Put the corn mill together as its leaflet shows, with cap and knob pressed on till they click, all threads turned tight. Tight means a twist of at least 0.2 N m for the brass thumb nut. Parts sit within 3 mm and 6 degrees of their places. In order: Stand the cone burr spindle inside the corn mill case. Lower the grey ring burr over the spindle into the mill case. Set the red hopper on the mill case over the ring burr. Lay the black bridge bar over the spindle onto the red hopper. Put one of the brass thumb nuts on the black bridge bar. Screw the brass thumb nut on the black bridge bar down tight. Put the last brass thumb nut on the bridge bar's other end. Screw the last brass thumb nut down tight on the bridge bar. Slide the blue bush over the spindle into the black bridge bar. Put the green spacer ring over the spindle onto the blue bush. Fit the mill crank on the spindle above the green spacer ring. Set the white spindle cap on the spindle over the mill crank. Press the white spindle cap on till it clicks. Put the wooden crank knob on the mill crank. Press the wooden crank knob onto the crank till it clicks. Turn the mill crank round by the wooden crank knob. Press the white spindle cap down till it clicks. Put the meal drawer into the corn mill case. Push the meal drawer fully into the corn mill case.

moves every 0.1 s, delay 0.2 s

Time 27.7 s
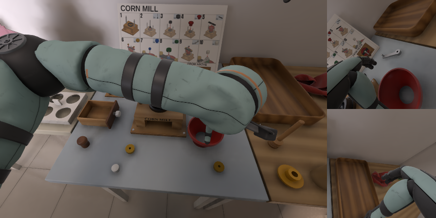C550 R567515340500600500585500553081t513490603i518589604m503590605e586492266 L527576305500600500473500404081t513527593i518394594m503394595e447528295

L500506498
L500514498
L499518498
L499517498
L499513498
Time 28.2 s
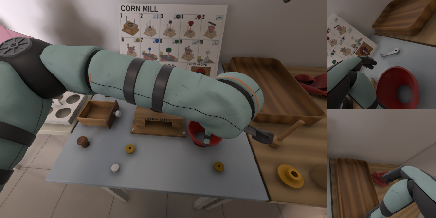C550 R567515340500600500585500553081t513490603i518589604m503590605e586492266 L527581305500600500473500404081t513527593i518394594m503394595e447532296

L499507498
hold
L499499499
hold
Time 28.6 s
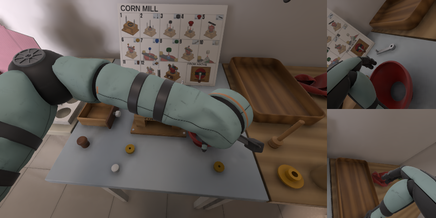C550 R567515340500600500585500553081t513490603i518589604m503590605e586492266 L527586304500600500473500404081t513527593i518394594m503394595e448534296

hold
Lt500495504i500506504m500505504
hold
Lm500505504
Li500505503m500506503
Li500504503m500506504
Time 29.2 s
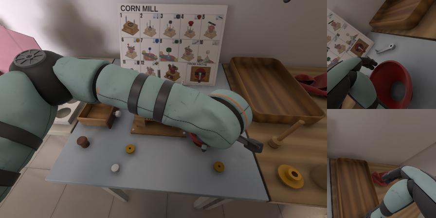C550 R567515340500600500585500553081t513490603i518589604m503590605e586492266 L527586304500600500473500404081t513523596i518399597m503398598e448534296

Lt500499501i500504503m500506503
Lt500497502i500504503m500505503
Lt500495502i501500500m500505503
Lt500495502i500499499m500505503
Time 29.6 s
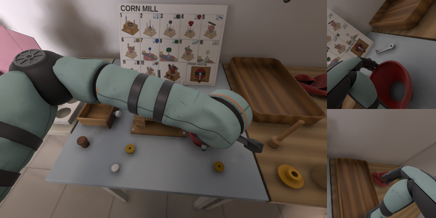C550 R567515340500600500585500553081t513490603i518589604m503590605e586492266 L527586304500600500473500404081t513521598i518403600m503404602e448534296

Lt500499500i500503501m500501500
Lt500495502i500507503m500502500
Lt500490504i500511505m500505500
Lt500485505i500512504m500506501
